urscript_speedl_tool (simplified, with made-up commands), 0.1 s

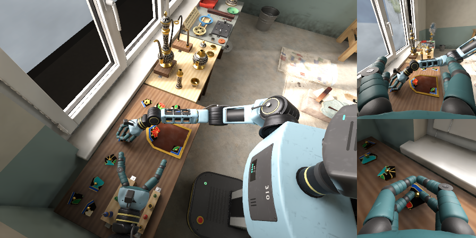R -250 817 354, -79 57 -23, -29 0 96, 0, tips 19 -7 130, 19 7 130, -19 13 131, -19 -11 131. L -82 530 144, 13 7 99, 99 8 -14, 112, tips 19 66 131, 19 -66 131, -19 -66 131, -19 66 131. Base. Camera 869, 5 87 49, 100 -6 0

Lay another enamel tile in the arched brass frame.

right: speedl(in_tool([0.000, 0.000, 0.000, 0.00, 0.00, 0.00]), a=5)
right: rq_move(254)
right: set_thumb([0.000, 0.000, 0.000])
right: set_index([0.000, 0.000, 0.000])
right: set_middle([0.000, 0.000, 0.000])
right: set_ring([0.000, 0.000, 0.000])
left: speedl(in_tool([0.000, 0.000, 0.000, 0.00, 0.00, 0.00]), a=5)
left: rq_move(0)
left: set_thumb([0.000, 0.000, 0.000])
left: set_index([0.000, 0.000, 0.000])
left: set_middle([0.000, 0.000, 0.000])
left: set_ring([0.000, 0.000, 0.000])
set_base([0.000, 0.000, 0.00])
